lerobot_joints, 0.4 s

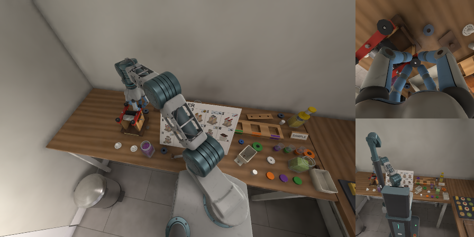R joints -44 -8 44 65 0 71 133, 483 503 158, 0 0 -100, 16 -99 0, 25, tips 0 -21 155, 23 0 156, 0 22 156, -21 0 155. Torso joints 585. Base. Head 10 55. Camera 11 176 766, 56 10 -82, 17 -98 0
{"j1.pos": -43.7, "j2.pos": -8.2, "j3.pos": 44.4, "j4.pos": 64.8, "j5.pos": -0.4, "j6.pos": 70.6, "j7.pos": 133.3, "grip.pos": 15, "thumb_x.pos": 0.0, "thumb_y.pos": -21.4, "thumb_z.pos": 155.0, "index_x.pos": 23.2, "index_y.pos": 0.0, "index_z.pos": 156.4, "middle_x.pos": 0.0, "middle_y.pos": 22.5, "middle_z.pos": 155.7, "ring_x.pos": -21.5, "ring_y.pos": 0.0, "ring_z.pos": 155.4, "t1.pos": 585.4, "forward.pos": 0.0, "left.pos": 0.0, "turn_left.pos": 0.0, "pan.pos": 10.0, "tilt.pos": 55.0}

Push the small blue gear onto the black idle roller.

{"j1.pos": -43.6, "j2.pos": -8.1, "j3.pos": 40.1, "j4.pos": 65.4, "j5.pos": -0.4, "j6.pos": 74.2, "j7.pos": 134.2, "grip.pos": 24, "thumb_x.pos": 0.0, "thumb_y.pos": -28.4, "thumb_z.pos": 157.3, "index_x.pos": 30.0, "index_y.pos": 0.0, "index_z.pos": 157.4, "middle_x.pos": 0.0, "middle_y.pos": 28.4, "middle_z.pos": 156.7, "ring_x.pos": -29.3, "ring_y.pos": 0.0, "ring_z.pos": 157.6, "t1.pos": 585.4, "forward.pos": 0.0, "left.pos": 0.0, "turn_left.pos": 0.0, "pan.pos": 10.1, "tilt.pos": 55.0}
